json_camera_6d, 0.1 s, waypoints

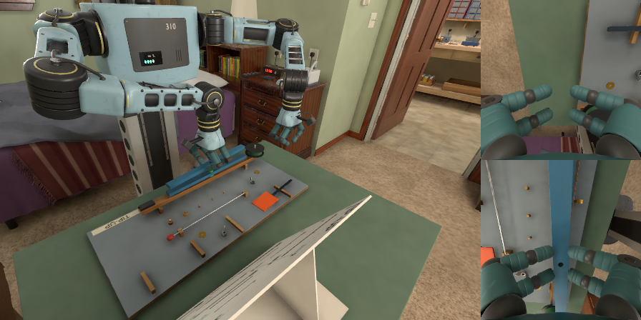R -91 23 736, -3 84 55, -75 -38 54, 15, tips 19 -16 108, 19 16 108, -19 16 108, -19 -16 108. L 160 -56 847, -3 84 54, -73 35 -59, 21, tips 19 18 109, 19 -19 109, -19 -19 109, -19 18 109. Base. Camera 1274, 3 -84 -54
{"right": {"position": [-0.091, 0.023, 0.736], "rotation": [-0.658, 0.393, -0.642, -0.752, -0.380, 0.538], "gripper": 0.015, "thumb": [0.019, -0.016, 0.108], "index": [0.019, 0.016, 0.108], "middle": [-0.019, 0.016, 0.108], "ring": [-0.019, -0.016, 0.108]}, "left": {"position": [0.160, -0.056, 0.847], "rotation": [0.684, 0.411, -0.603, -0.729, 0.351, -0.588], "gripper": 0.021, "thumb": [0.019, 0.018, 0.109], "index": [0.019, -0.019, 0.109], "middle": [-0.019, -0.019, 0.109], "ring": [-0.019, 0.018, 0.109]}, "base": [0.000, 0.000, 0.000]}

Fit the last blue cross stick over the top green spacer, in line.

{"right": {"position": [-0.092, 0.034, 0.744], "rotation": [-0.652, 0.390, -0.651, -0.758, -0.372, 0.536], "gripper": 0.001, "thumb": [0.019, -0.012, 0.106], "index": [0.019, 0.011, 0.105], "middle": [-0.019, 0.010, 0.105], "ring": [-0.019, -0.011, 0.105]}, "left": {"position": [0.159, -0.056, 0.847], "rotation": [0.693, 0.409, -0.593, -0.720, 0.360, -0.594], "gripper": 0.021, "thumb": [0.018, 0.018, 0.109], "index": [0.019, -0.019, 0.109], "middle": [-0.019, -0.018, 0.109], "ring": [-0.019, 0.019, 0.109]}, "base": [0.001, 0.000, 0.000]}
